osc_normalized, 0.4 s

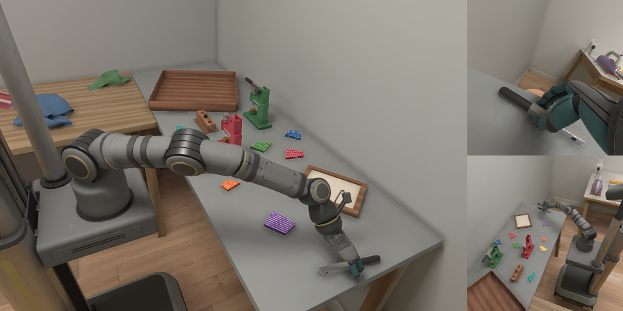R 585 -407 816, 37 -7 -93, -18 -98 0, 25, tips 13 21 104, 20 58 105, 5 58 105. Base. Camera 106 -688 1473, 36 73 -58, 90 -43 3

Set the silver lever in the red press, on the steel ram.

[0.000, 0.000, -0.003, 0.000, 0.000, 0.000, 0.72, 0.000, 0.046, 0.000, -0.003, -0.041, 0.000, 0.000, -0.048, 0.003, 0.000, 0.000, 0.000]
